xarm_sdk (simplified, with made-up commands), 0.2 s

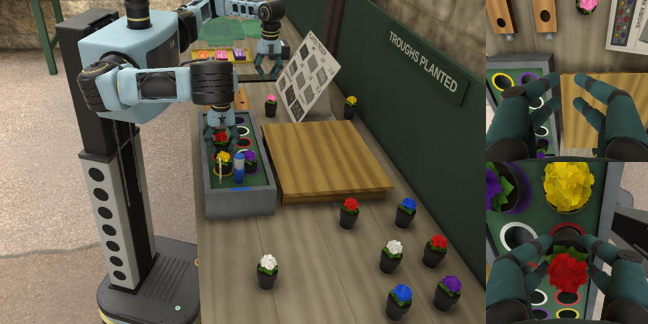R 270 40 141, 1 1 -100, -92 -40 -1, 34, tips 19 -25 131, 19 26 131, -19 26 131, -19 -26 131. L 334 378 250, 0 0 -100, 93 37 0, 16, tips 18 16 131, 19 -16 131, -19 -16 131, -19 16 131. Base. Camera 620 -992 862, -21 78 -59, 96 28 2
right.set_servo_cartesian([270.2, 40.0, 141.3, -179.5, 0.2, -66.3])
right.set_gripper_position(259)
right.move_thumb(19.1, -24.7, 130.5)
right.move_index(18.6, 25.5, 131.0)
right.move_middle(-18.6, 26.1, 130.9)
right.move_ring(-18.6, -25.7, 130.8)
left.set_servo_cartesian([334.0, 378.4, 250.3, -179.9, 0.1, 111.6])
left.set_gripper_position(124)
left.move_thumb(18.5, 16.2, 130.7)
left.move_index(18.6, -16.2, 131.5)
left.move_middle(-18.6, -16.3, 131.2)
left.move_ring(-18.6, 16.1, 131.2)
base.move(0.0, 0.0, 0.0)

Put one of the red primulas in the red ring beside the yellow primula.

right.set_servo_cartesian([269.7, 39.4, 119.9, -179.3, 0.0, -66.4])
right.set_gripper_position(146)
right.move_thumb(18.9, -16.6, 128.4)
right.move_index(18.6, 11.6, 126.7)
right.move_middle(-18.6, 13.7, 127.6)
right.move_ring(-18.6, -12.4, 127.2)
left.set_servo_cartesian([334.1, 378.6, 250.2, -179.9, 0.0, 111.6])
left.set_gripper_position(125)
left.move_thumb(18.4, 16.3, 130.6)
left.move_index(18.6, -16.1, 131.5)
left.move_middle(-18.6, -16.4, 131.1)
left.move_ring(-18.6, 16.6, 131.2)
base.move(0.0, -0.3, 0.0)
